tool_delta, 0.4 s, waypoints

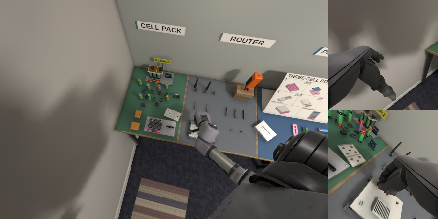R 188 894 267, 0 100 0, 2 0 100, 6, tips 12 35 124, 21 56 125, 5 57 125, -12 43 56, -28 40 51. L -243 691 -223, 1 96 30, 92 11 -37, 96, tips 15 12 123, 26 -105 124, 5 -106 125, -16 -106 122, -40 -102 103. Base. Camera 960, 0 93 36, 100 0 0

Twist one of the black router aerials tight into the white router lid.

R500500500500500506494t511538480i498480491m500482490r500499501l500499500 L500500500 B500500500
